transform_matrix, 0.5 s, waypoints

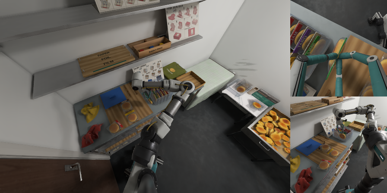R 187 -587 220, -30 -11 -95, 61 75 -28, 3, tips 0 -8 198, 7 4 198, -5 5 198. Base. Head -68 56. Camera 15 -78 1053, 21 -51 -84, -93 -37 0
matrix: -0.737 0.606 -0.300 0.187 0.657 0.746 -0.109 -0.587 0.158 -0.277 -0.948 0.220; gripper: 0.003; thumb: 0.000 -0.008 0.198; index: 0.007 0.004 0.198; middle: -0.005 0.005 0.198
base: 0.000 0.000 0.000
head: -1.190 0.982

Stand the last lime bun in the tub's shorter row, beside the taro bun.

matrix: -0.779 0.626 -0.041 0.185 0.627 0.778 -0.040 -0.693 0.007 -0.057 -0.998 0.304; gripper: 0.000; thumb: 0.000 -0.006 0.198; index: 0.005 0.003 0.197; middle: -0.004 0.002 0.197
head: -1.188 0.982
